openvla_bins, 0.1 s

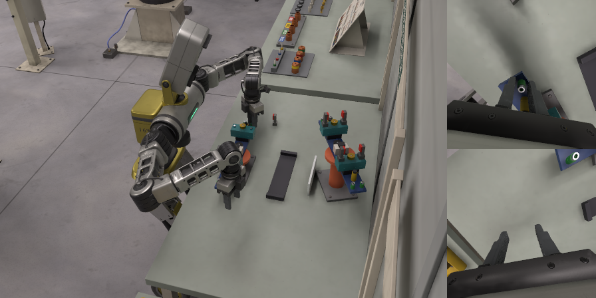R 31 173 1632, 5 76 64, 51 -57 64, 50. L 125 -111 2074, 4 76 64, 46 56 -69, 24. Base. Camera 2206, -5 -76 -64

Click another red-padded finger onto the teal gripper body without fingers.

128 128 128 128 128 128 116 129 120 124 128 131 130 55 128 128 128
